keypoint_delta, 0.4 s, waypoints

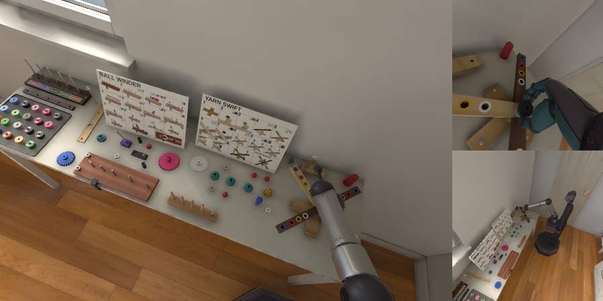R 510 944 309, -1 100 0, 100 1 5, 34, tips 12 20 124, 24 70 125, 6 69 125, -10 43 56, -22 42 51. Base. Camera 1058, 9 86 50, 100 -10 0

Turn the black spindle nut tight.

R499500501484501498518501499t503493500i500509501m501511500r500498508l500498506 B500500500
